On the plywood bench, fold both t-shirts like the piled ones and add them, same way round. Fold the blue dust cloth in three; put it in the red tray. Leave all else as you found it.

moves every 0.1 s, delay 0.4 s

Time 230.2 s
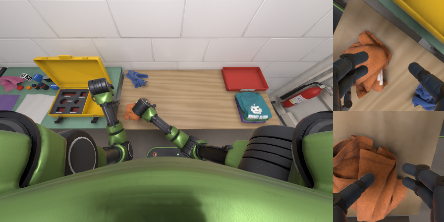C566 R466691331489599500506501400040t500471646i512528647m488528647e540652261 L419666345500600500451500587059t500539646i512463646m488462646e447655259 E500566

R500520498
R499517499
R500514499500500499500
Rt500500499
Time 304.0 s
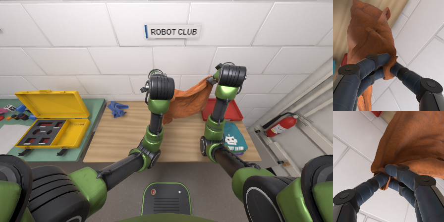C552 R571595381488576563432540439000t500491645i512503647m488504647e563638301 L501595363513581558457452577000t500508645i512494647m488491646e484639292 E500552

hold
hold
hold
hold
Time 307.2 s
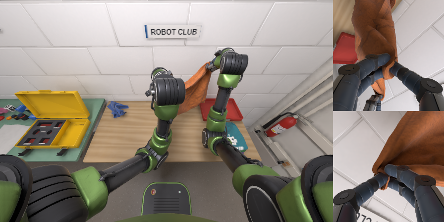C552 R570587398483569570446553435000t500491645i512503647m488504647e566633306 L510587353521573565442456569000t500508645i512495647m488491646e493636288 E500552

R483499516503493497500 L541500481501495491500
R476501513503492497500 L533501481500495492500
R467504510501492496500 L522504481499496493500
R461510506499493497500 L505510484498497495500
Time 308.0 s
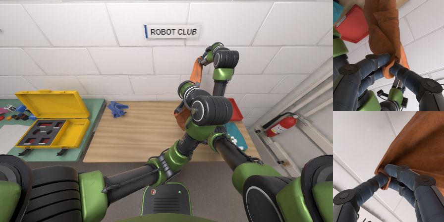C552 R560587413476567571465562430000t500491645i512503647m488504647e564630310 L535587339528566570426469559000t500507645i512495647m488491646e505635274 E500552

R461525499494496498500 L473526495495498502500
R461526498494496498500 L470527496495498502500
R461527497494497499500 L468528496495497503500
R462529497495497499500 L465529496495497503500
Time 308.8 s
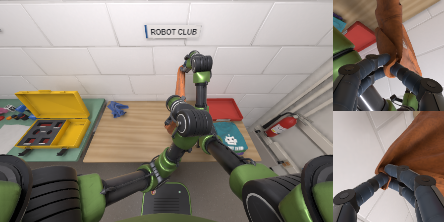C552 R534602415473576559476554420000t500491645i512503647m488504647e552632308 L522602335524572565423473558000t500507645i512495647m488491646e493645270 E500552

R465530497495497499500 L464530497495498502500
R465531497495497499500 L464531497495498501500
R464531497495497499500 L465531497496499500500m500511495
R465531497495497500500 L465531497496499499500
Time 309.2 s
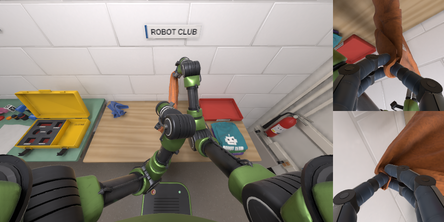C552 R523612414471579554479550416000t500491645i512503647m488504647e547633305 L511612335519577561422474557000t500507645i512495647m488491646e483651267 E500552

R464531497495497500500 L465531497497499499500
R466531498495497500500 L465532497496499499500
R466531498495497500500 L466532497497499500500
R466532497495497500500 L466532497497499500500
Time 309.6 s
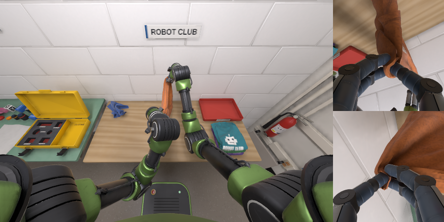C552 R510624414470583547483544412000t500491645i512503647m488504647e542634303 L498624335517581557421476557000t500507645i512495647m488491646e467657260 E500552

R466532497496497500500 L467532498497499500500
R467532497496497500500 L466533497497499500500
R468531498496497500500 L467532497497499500500
R473526498 L472527496
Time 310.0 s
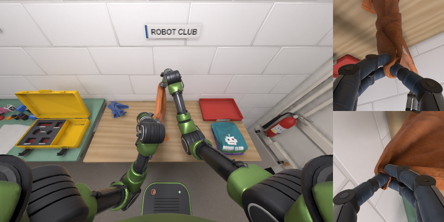C552 R500634414469585542486539409000t500491645i512503647m488504647e539634302 L488634334518583554421479558000t500507645i512495647m488491646e458659253 E500552

R480520498498498501500 L479520497498500500500
R489511498 L488511498
hold
hold
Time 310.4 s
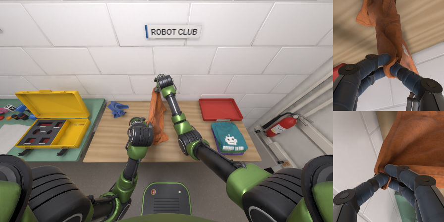C552 R489645413468587536489535407000t500491645i512503647m488504647e535633302 L477645334517584551420482557000t500507645i512495647m488491646e449660242 E500552

L501500499
hold
R500499499
hold
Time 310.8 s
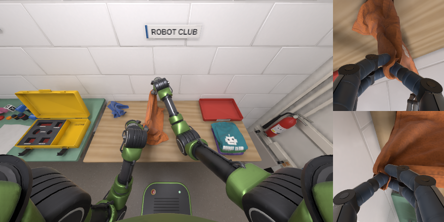C552 R483650413467588534490533406000t500491645i512503647m488504647e534633302 L471650334517585549420483558000t500507645i512495647m488491646e447660236 E500552

hold
L502499499
hold
hold
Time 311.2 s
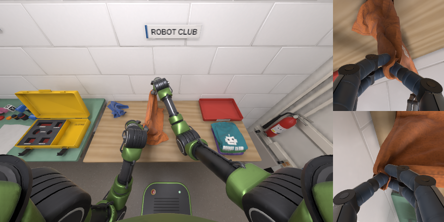C552 R483650413467588534490533406000t500491645i512503647m488504647e534633302 L471650334517585549420483558000t500507645i512495647m488491646e446660235 E500552

hold
hold
hold
hold
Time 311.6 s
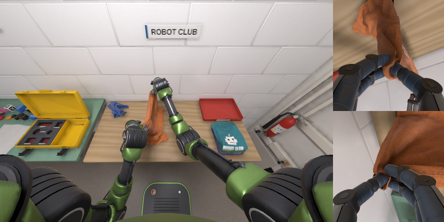C552 R483650413467588534490533406000t500491645i512503647m488504647e533632302 L471650334517585549420483558000t500507645i512495647m488491646e446660236 E500552

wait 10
R501499499 L502499499 B500501500
R502499499
R503499498 L503499498 B500503500
R505499498 L505499498 B500504500
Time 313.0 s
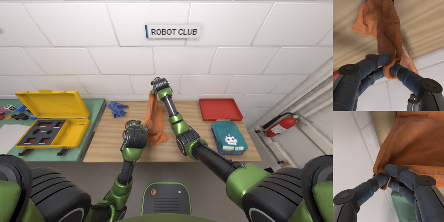C552 R483650413467588534490533406000t500491645i512503647m488504647e534632302 L471650334517585549420483558000t500507645i512495647m488491646e446660236 E500552

R507499498 L506499498 B501505500
R508499498 L508499498 B501506500
R510499498 L510500498 B501508500
R511499498 L511500498 B501509500
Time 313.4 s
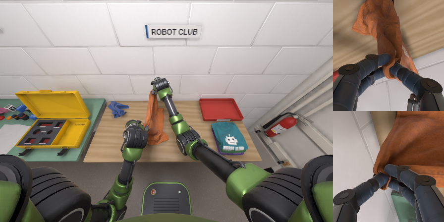C552 R483650413466588534490533406000t500491645i512503647m488504647e534633302 L472650334517585549420483558000t500507645i512495647m488491646e446660236 E500552

R512499498 L512499497 B501510500
R514499498 L514499497 B501511500
R516499497 L516499497 B501512500
R517499497 L517499497 B502513500
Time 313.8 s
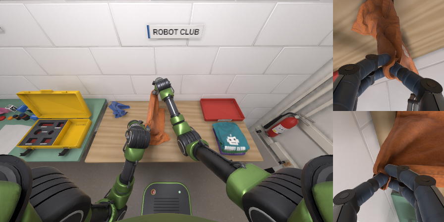C552 R486650412466588534490533406000t500491645i512503647m488504647e535634301 L474650333517585549420483558000t500507645i512495647m488491646e447660237 E500552

R518499497 L518499497 B502514500
R519499497 L518499497 B502515500
R519500497 L519500497 B501515500
R520499496 L520499497 B501516500
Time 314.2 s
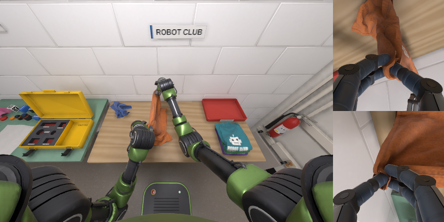C552 R491650412466588534490533406000t500491645i512503647m488504647e538635300 L479650333517585549420483558000t500507645i512495647m488491646e448660238 E500552

R521499496 L522499496 B501516500
R522499496 L522499496 B502517500
R522500497 L522500497 B502517500
R523499498 L522500497 B502517500
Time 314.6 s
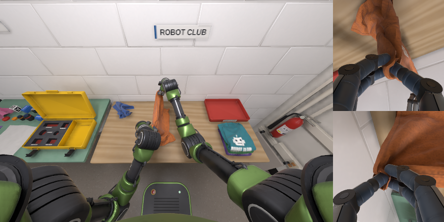C552 R497650411466588534490533406000t500491645i512503647m488504647e541637299 L485650332517585549420482558000t500507645i512495647m488491646e449660241 E500552

R523499497 L522500497500500499500 B502517500
R523499496 L523499496 B502518501
R523499496 L523499496 B502518500
R521499496 L522499496 B502517500
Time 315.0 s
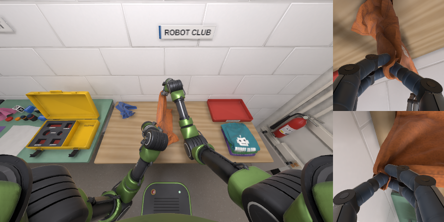C552 R505650410466588534490533406000t500491645i512503647m488504647e544639298 L493650331517585549420482558000t500507645i512495647m488491646e452660245 E500552

R521499497 L522499496 B502516500
R522499497 L521499497 B501516500
R521499497 L521499497 B501516500
R520499496 L520499497 B502515500
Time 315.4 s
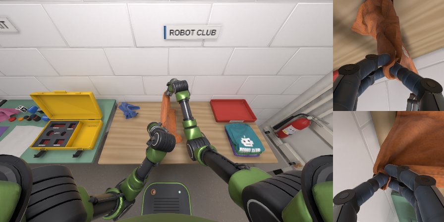C552 R512650409466588534490533406000t500491645i512503647m488504647e547641296 L501650330517585549420483558000t500507645i512495647m488491646e455660248 E500552

R518499497 L519500496 B502514500
R517500498 L518500497 B501514500
R517499498 L517499497 B501513500
R515498496 L515499497 B501512500
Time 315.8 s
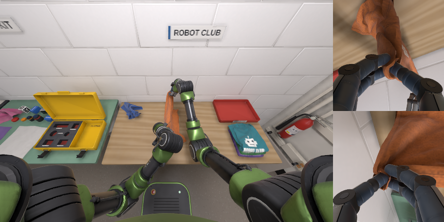C552 R519650408466588534490533406000t500491645i512503647m488504647e550642295 L507650329517585549420483558000t500507645i512495647m488491646e459659250 E500552

R514498497 L514499497 B501510500
R514499497 L513499497 B501509500
R512500498 L511500497 B501508500
R510500498 L510500498 B501508500
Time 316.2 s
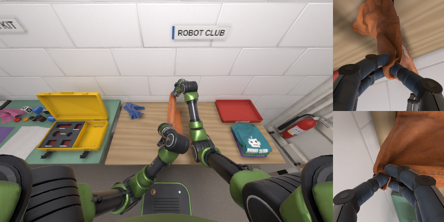C552 R524650408466588534490533406000t500491645i512503647m488504647e553643294 L513650329517585549420483558000t500507645i512495647m488491646e462659252 E500552

R508499498 L508499498 B501506500
R506499498 L506499498 B501505500
R505499498 L505499498
B500502500
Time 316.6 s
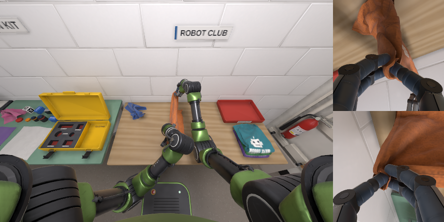C552 R528650407466588534490533406000t500491645i512503647m488504647e554644294 L517650328517585549420483558000t500507645i512495647m488491646e464658253 E500552

hold
hold
hold
hold
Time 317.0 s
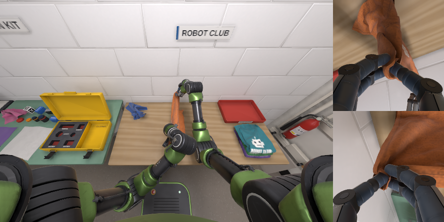C552 R530650407467588534490533406000t500491645i512503647m488504647e555644293 L519650328518585549420483558000t500507645i512495647m488491646e466658253 E500552

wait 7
R495504499500500499500 L494504499500499499500
R489509499499500498500 L487509499500497498500
R481515498498500497500 L478516498499496497500
R475520498497499497500 L472520498498494495500
R471523498497499496500 L468523498498493495500
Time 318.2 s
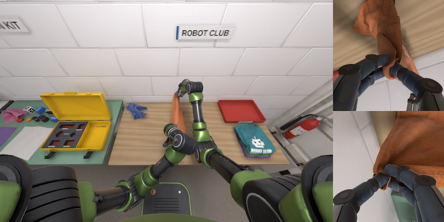C552 R530650407466588534490533406000t500491645i512503647m488504647e555644294 L519650328518585549420483558000t500507645i512495647m488491646e465658253 E500552

R470524498497499496500 L466524498498492494500
R470524498498499496500 L467525498498492494500
R470525498498499496500 L467526497497492494500
R470526498 L468525498497492495500
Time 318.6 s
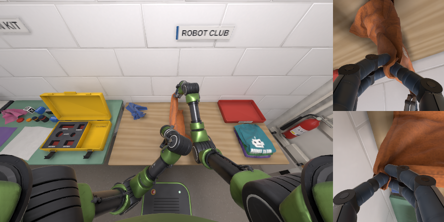C552 R524655407469590532492531405000t500491645i512503647m488504647e552644293 L512655328518585549417487554000t500507645i512495647m488491646e458660249 E500552

R471525499499499497500 L467525498497491495500
R471525498499499497500 L468526498497491495500
R470525498500499497500 L468526498497490494500
R471526498500500497500 L468526497496490494500
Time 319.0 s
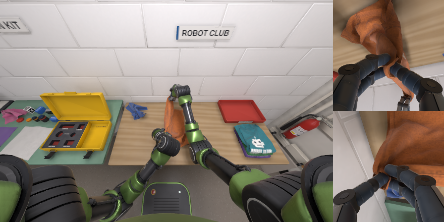C552 R516663407472592529494528404000t500491645i512503647m488504647e548643293 L503663328520585548412494547000t500507645i512495647m488491646e451660244 E500552

R470526498501500497500 L468526497496490495500
R471526498501499497500 L468526497495489495500
R471526498501499497500 L469526498495489495500
R471526498500499497500 L469526498495488494500
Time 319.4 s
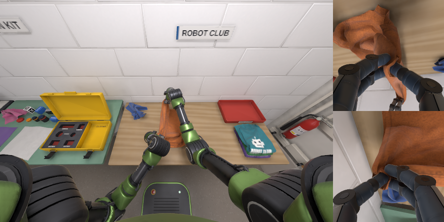C552 R506672407475593527496527404000t500491645i512503647m488504647e544642294 L492672328520586547408501538000t500507645i512495647m488491646e444660237 E500552

R471526498500499497500 L469527498495488494500
R470526498501498497500 L469527497494488494500
R471527498 L469527497494488495500
R470526498501498498500 L469527497493487495500
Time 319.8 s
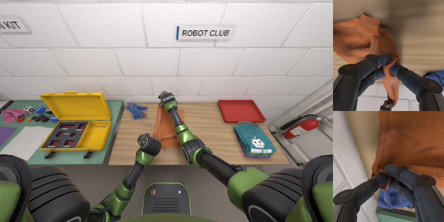C552 R497681407478594528497528404000t500491645i512503647m488504647e540641294 L481680327520587545404509527000t500507645i512495647m488491646e441659230 E500552

R472526498 L470526497493487495500
R476522498501499498500 L475522498494489495500
R482517498 L481516498496492496500
R489510498 L489510498497495498500
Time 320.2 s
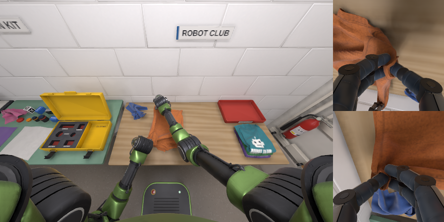C552 R487690407481594527500528404000t500491645i512503647m488504647e534638296 L471690327521589541402517513000t500507645i512495647m488491646e442658225 E500552

hold
hold
hold
hold
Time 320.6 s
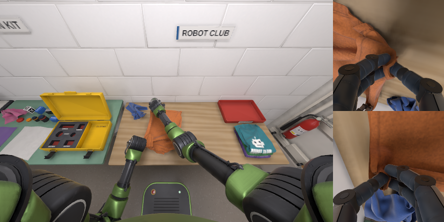C552 R478698406483595528502528404000t500491645i512503647m488504647e528632300 L462698327521590537403523498000t500507645i512495647m488491646e445658223 E500552

hold
hold
R503498499
hold
hold
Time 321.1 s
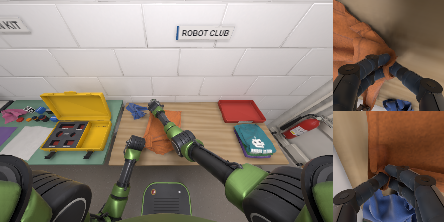C552 R477699407483595528502529404000t500491645i512503647m488504647e528631300 L461699326521591537403524497000t500507645i512495647m488491646e445658224 E500552

R502499499
hold
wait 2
Rt500512494i500491495m500492496 Lt500489494i500509495m500507496
Rt500498498i500505498m500505498 Lt500503498i500496498m500496499
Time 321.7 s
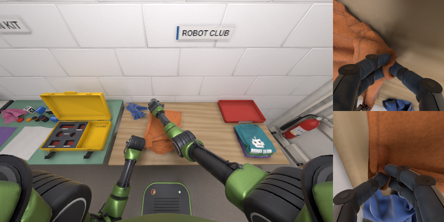C552 R478699407483595528502529404000t500491645i512503647m488504647e528632300 L461699326521591537403524497000t500507645i512495647m488491646e445658224 E500552

Rt500487500i500517499m500516500 Lt500515501i500485500m500488501
Rt500484501i500519500m500518500 Lt500517501i500483500m500487501
Rt500486502i500516501m500516501 Lt500515501i500485501m500489501
Rt500494501i500508501m500507501 Lt500507500i500493500m500495500
Lt500502500
hold
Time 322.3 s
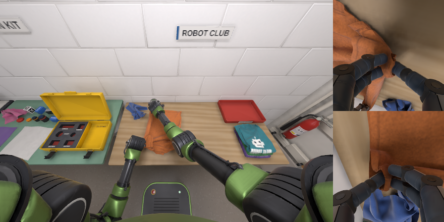C552 R478699407483595528502529404017t500482645i512515646m488516646e528632300 L461699326521591537403523497018t500518645i512484646m488482646e445658224 E500552

hold
Lt500499500
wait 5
R498496498500500499500 L495498498500500496500
R494493497500500498500 L488497496498500492500
R490488496500500496500 L479496493497501486500
R489484493499501495500 L473494490496503483500
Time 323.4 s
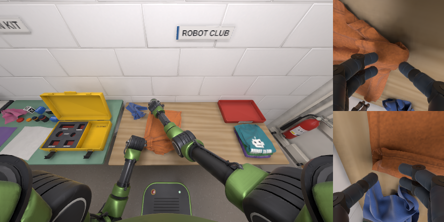C552 R478699407483595528502529404030t500476646i512523647m488523647e528632300 L461699326521591537403523497030t500524645i512477646m488477646e445658224 E500552

R494476485499503496500 L471489489496504484500
R502470475498505498500 L473483489496506489500
R515469464498507500500 L480480491497508496500
R527471457497508501500 L487479493499511501500
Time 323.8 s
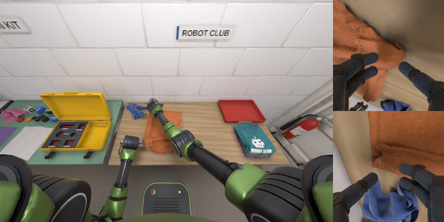C552 R475697406486595528503528404030t500476646i512523647m488523647e527631300 L457698325530589534406533496030t500524645i512477646m488477646e447658222 E500552

R537476454497509502500 L493482495501513505500
R542479453496509503500 L495483497503514506500
R545483454496509503500 L497485498504515507500
R547485455496510502500 L497486498505516507500
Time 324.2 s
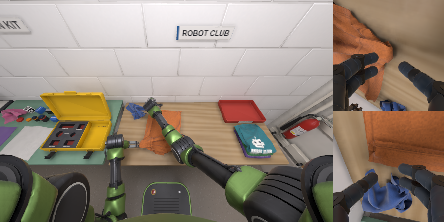C552 R478687396490596527496526404030t500476646i512523647m488523647e529639291 L448692322543586527410544503030t500524645i512477646m488477646e454658224 E500552

R548487456496510502500 L498487497505516507500
R549488456497510502500 L499487498506516507500
R550490456497510503500 L500487498506516508500
R551491457497510503500 L500487499506516508500
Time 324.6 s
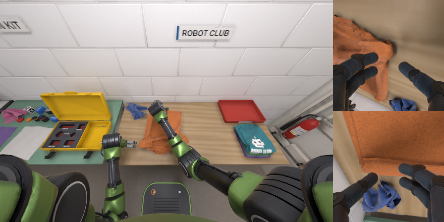C552 R491680381489596524485523404030t500476646i512523647m488523647e538650278 L446687321541588523409537520030t500524645i512477646m488477646e454658224 E500552

R551492457496509502500 L500488498506516508500
R551492458496509502500 L500488499505515508500
R551493458496509502500 L500489498505516509500
R552494459496510502500 L500489499505516509500
